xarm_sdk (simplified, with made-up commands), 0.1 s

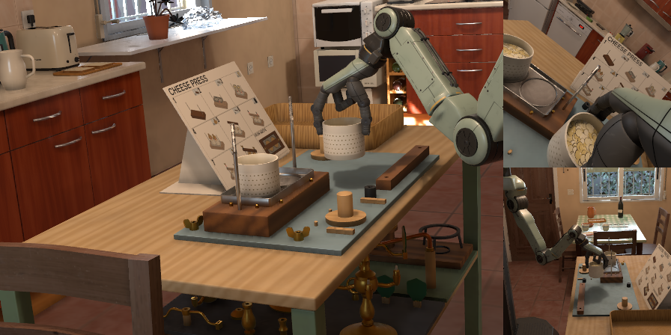R 575 -307 157, 0 -1 -100, 99 -13 0, 87, tips 20 4 149, 31 110 150, 8 110 150, -14 52 67. Base. Camera 87 1520 574, 36 -90 -25, -93 -35 -8
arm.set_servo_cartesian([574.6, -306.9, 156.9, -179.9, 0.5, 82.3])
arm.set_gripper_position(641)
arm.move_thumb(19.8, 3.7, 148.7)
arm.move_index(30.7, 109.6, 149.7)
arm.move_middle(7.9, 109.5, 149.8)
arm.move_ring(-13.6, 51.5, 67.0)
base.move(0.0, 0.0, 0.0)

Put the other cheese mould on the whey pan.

arm.set_servo_cartesian([582.2, -254.2, 163.3, -180.0, 0.0, 82.8])
arm.set_gripper_position(533)
arm.move_thumb(20.4, 24.0, 148.4)
arm.move_index(29.9, 99.3, 149.9)
arm.move_middle(8.0, 99.4, 148.9)
arm.move_ring(-13.6, 51.6, 66.9)
